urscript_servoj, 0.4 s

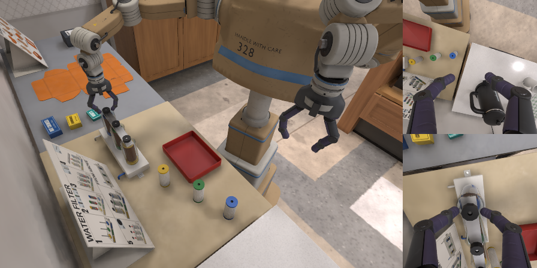R joints 86 54 -103 60 -74 6 -52, 414 -517 174, 1 0 -100, -86 51 0, 37, tips 0 -27 146, 0 27 147. L joints 137 20 -120 87 -84 44 57, 405 237 463, 0 0 -100, -1 100 0, 54, tips 0 35 146, 0 -35 147. Torso joints 636. Base. Camera 871 255 888, -58 -37 -72, -56 82 4
servoj([1.5090, 0.9438, -1.8002, 1.0524, -1.2963, 0.1043, -0.9100]) # right
rq_move(179) # right
set_thumb([0.000, -0.027, 0.146]) # right
set_index([0.000, 0.027, 0.147]) # right
servoj([2.3940, 0.3512, -2.0889, 1.5112, -1.4648, 0.7641, 1.0001]) # left
rq_move(147) # left
set_thumb([0.000, 0.035, 0.146]) # left
set_index([0.000, -0.035, 0.147]) # left
set_torso([0.636])
set_base([0.000, 0.000, 0.0000])

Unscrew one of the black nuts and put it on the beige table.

servoj([1.5205, 0.9421, -1.8189, 1.0604, -1.2936, 0.1094, -0.0250]) # right
set_index([0.000, 0.026, 0.146]) # right
servoj([2.3958, 0.3495, -2.0893, 1.5079, -1.4666, 0.7670, 0.9972]) # left
rq_move(146) # left
set_torso([0.635])
set_base([0.000, 0.000, -0.0001])
